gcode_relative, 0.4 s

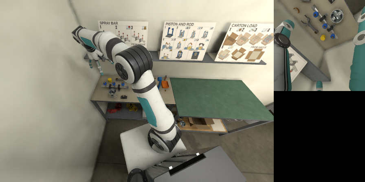R 703 219 482, 35 -18 -92, 45 89 0, 158, tips 0 -90 147, 111 -36 131, 53 73 147, -53 73 147, -111 -36 131. Base. Camera 13 163 923, 57 -20 -80, -33 -94 0

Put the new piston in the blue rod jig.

G91 G1 X-0.1 Y0.1 Z-43.8
